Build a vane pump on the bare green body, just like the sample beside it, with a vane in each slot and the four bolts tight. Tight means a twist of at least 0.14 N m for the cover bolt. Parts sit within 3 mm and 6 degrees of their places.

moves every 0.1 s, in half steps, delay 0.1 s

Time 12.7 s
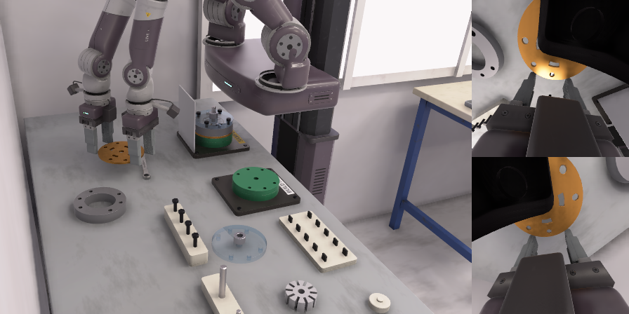C528 R418653544498600501462500407057e449542576 L449654532503600499537500593057e472531536

B488508500
B479515500
B471521500
B464526501
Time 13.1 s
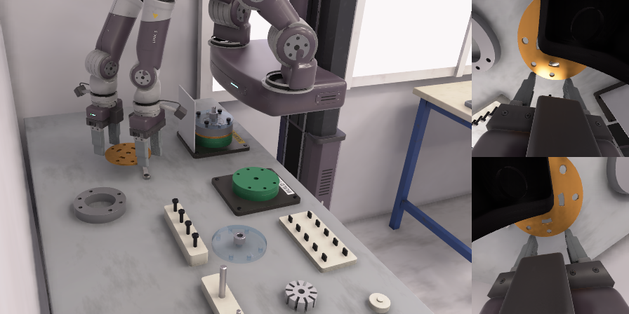C528 R425653543499600501462500407057e455542575 L456654531503600498537500593057e478531535

B457530501
B451534501
B448537501
B446538501
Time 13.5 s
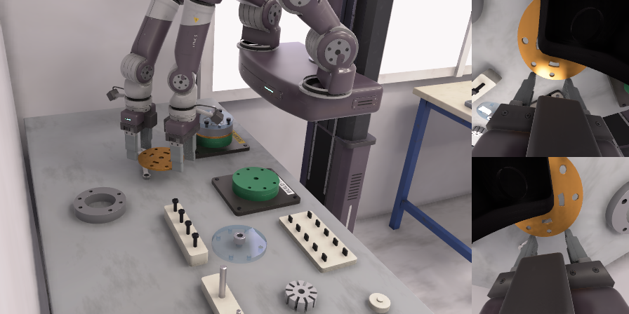C528 R448653538498600501463500407057e477542570 L480654526503600498536500593057e499531530

B444539500
B444539500
B447538501
B450535501
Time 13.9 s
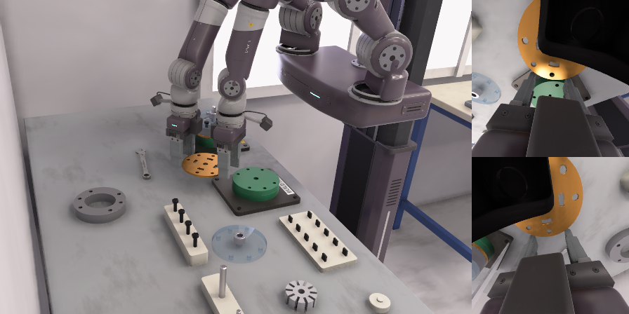C528 R481653531498600501463500407057e512542563 L513654520503600499536500593057e535531523

B455532501
B461528501
B467524500
B474518500
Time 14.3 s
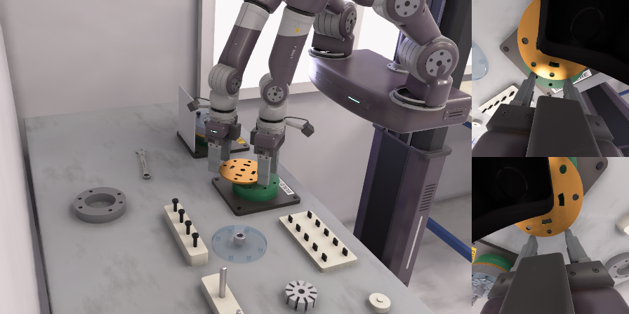C528 R500653527498600501463500407057e529542560 L532654515503600499536500593057e552531520

B483512500
B492506500
hold
hold
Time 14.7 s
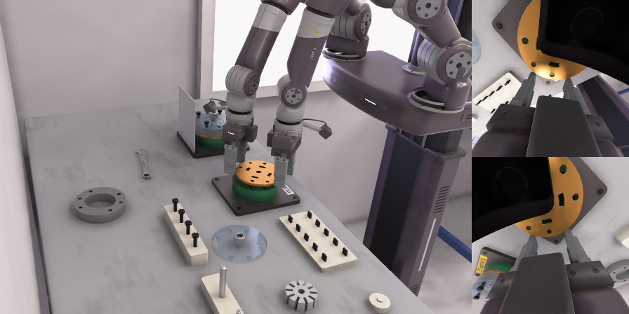C528 R508653525498600501463500407057e538542558 L540654514503600499536500593057e561531518

hold
hold
hold
hold
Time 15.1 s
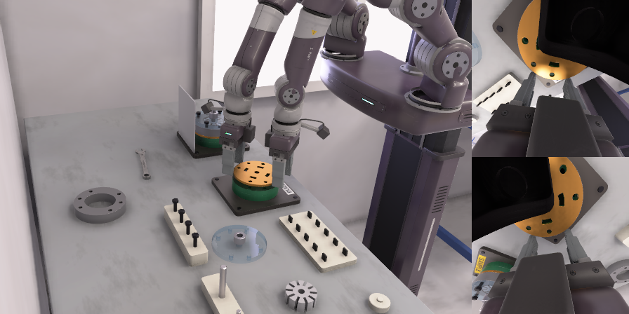C528 R507653525498600501463500407057e538542558 L539654514503600499536500593057e561531518

hold
hold
hold
hold
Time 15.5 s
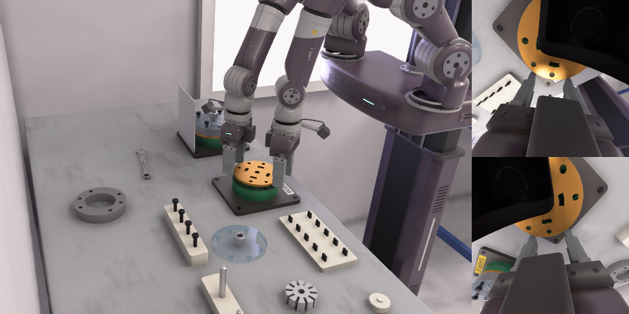C528 R507653525498600501463500407057e538542558 L539654514503600499536500593057e561531518

R513500494 L482496501
R511506492 L480500499
L480500499
hold
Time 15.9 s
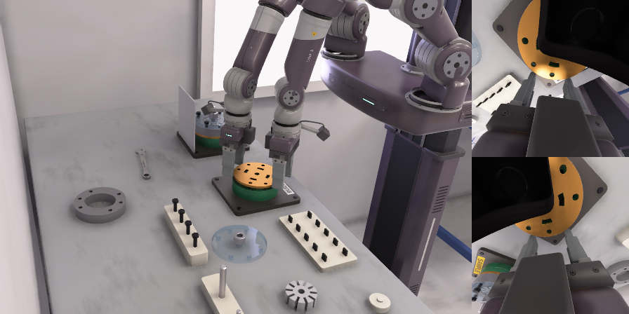C528 R507654525498600501463500407057e538543557 L539655513503600499536500593057e561532517

hold
R516496499497498496500
hold
R514498498
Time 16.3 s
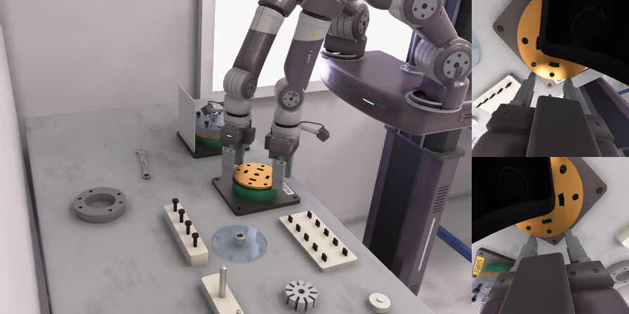C528 R507654525498600501463500407057e538543557 L539656513503600499536500593057e561532517

hold
R514504498 L481496505
R514508500 L483500505
R514510500 L483500505
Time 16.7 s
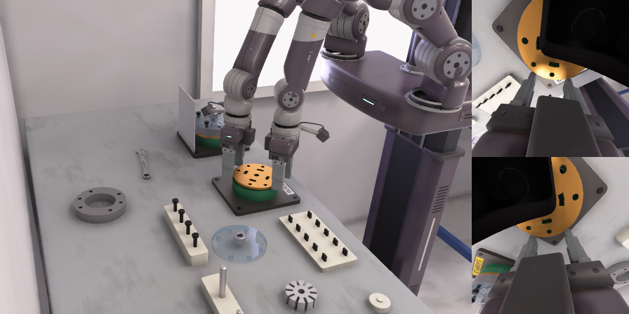C528 R507655525498600501463500407057e538544557 L539656513503600499536500593057e560533517

R514508500 L481498505
hold
hold
R499502504 L496496499
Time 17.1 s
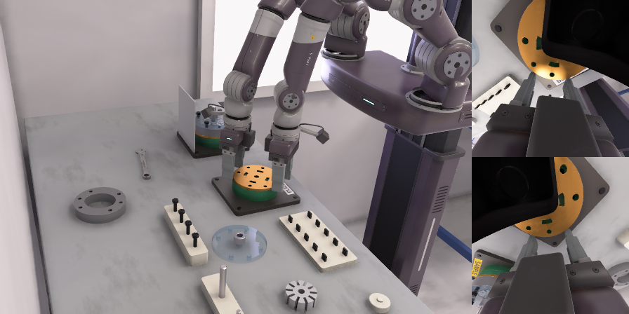C528 R507656525498600501463500407057e538545557 L539657513503600499536500593057e560534517

R485500509 L509492494
R486484510 L513478494
R493462509 L507466491500500502468
R501446528500504500500 L498462466500504502500
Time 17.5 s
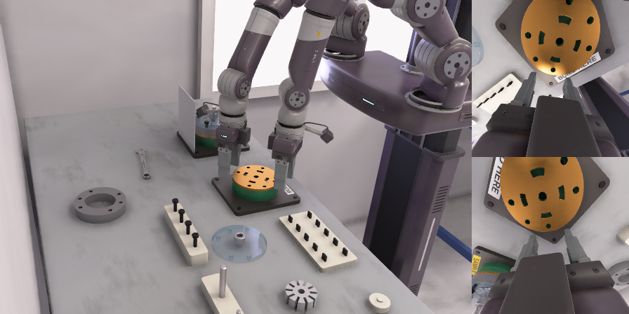C528 R505654526500600500464500407056e536545558 L540654512500600499537501593056e562531516

R498442551500514500500 L491466435500510500500
R497448569500548500500 L485476409500518500500
R496456584500582500500 L481486396500526500500
R496460598500596498500 L479492388498528498500
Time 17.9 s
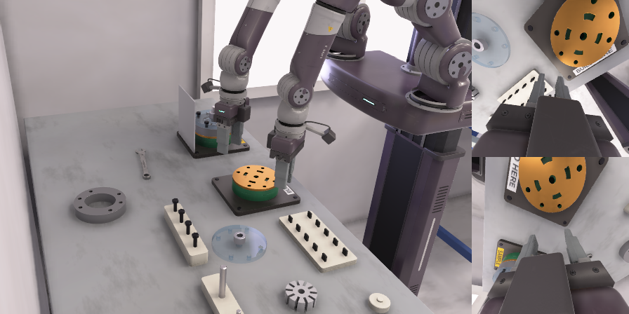C528 R504643538499600500442499419056e537533566 L537648497499600500546500589024e566527508

R496462608500594498500 L479494388498526498500
R496462612502590500500 L481494388498524500500
R497464616502590500500 L481494386498524500500
R496466612502588498500 L481496388496526501500
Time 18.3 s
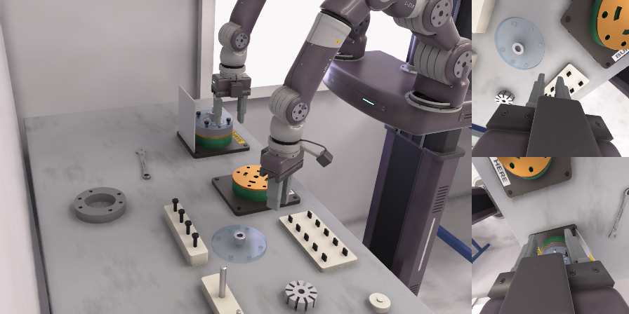C528 R503635560499600499403499474056e538522580 L532647473500600501562499578024e567532494

R496466612502588498500 L479498388496526501500
R495466614502588500500 L481502396498524500500
R495466614502586500500 L485504407498522500500
R496466612502586498500 L489510433498514500500
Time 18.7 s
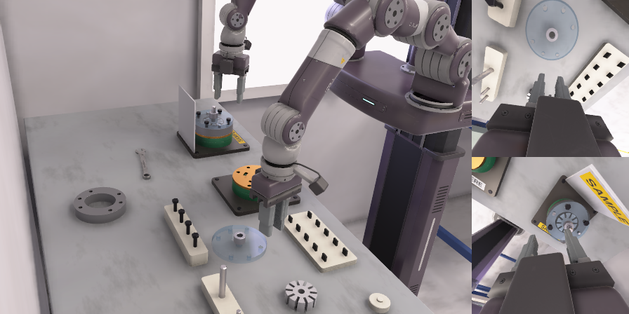C528 R502628584499600499408500538056e540514595 L527647450500600501576499566024e568541482

R496466612502588498500 L495512458
R494466612504594499500 L499508480
R496470610504596499500
R496476596502586500500 L500500502498500500500
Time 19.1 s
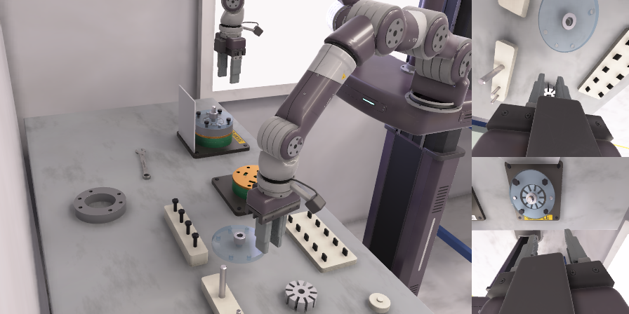C528 R501621608500600499451501587056e544509608 L526649442500600501578500562024e568548476

R497482580502570500500
R498494559502540500500
R499502543502516500500 L502498500
R500502524
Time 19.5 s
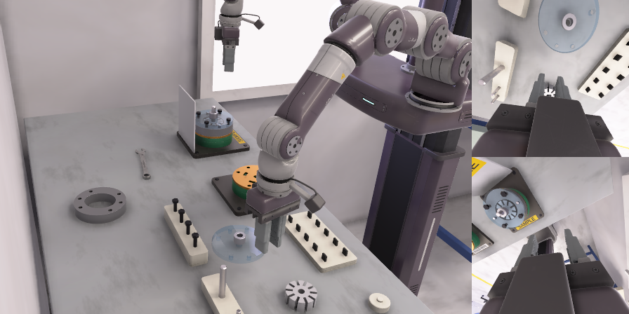C528 R500618623500600499491501600056e545508617 L525649442500600500578500562024e567549477

hold
hold
hold
B502503500
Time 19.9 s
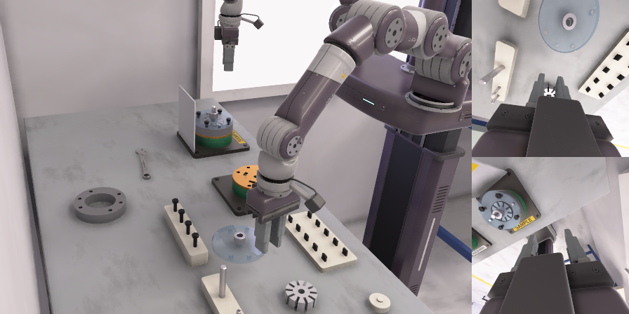C528 R500619625500600500492500600056e545509618 L525649442500600500578500562024e567548477

B508511500
B517522500
B526533500
B532540500
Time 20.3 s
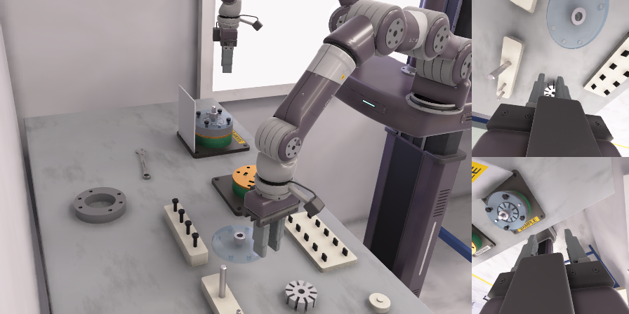C528 R499619618500600499492501600056e543509612 L524648435500600500578501562024e566549471

B536545501
B536546501
R503500506 B535545500
B531539500
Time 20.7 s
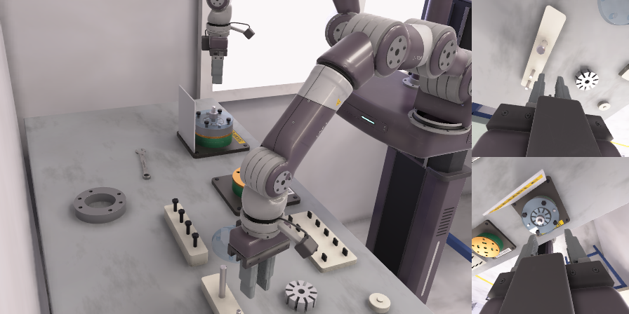C528 R492619592500600500492500600056e538509589 L517650409500600500578500562024e560549447

B525531500
B516521500
B507510500
hold
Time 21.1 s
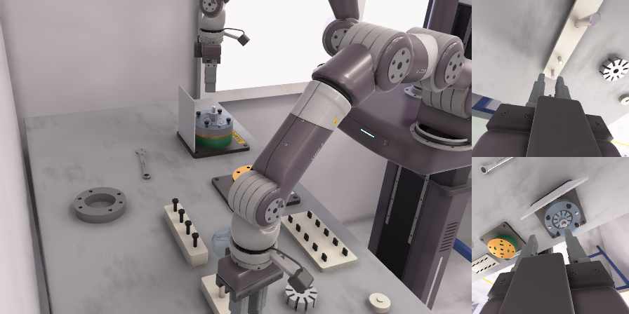C528 R489619577500600500492500600056e534509572 L514650394500600501578500562024e556548430

hold
hold
hold
hold
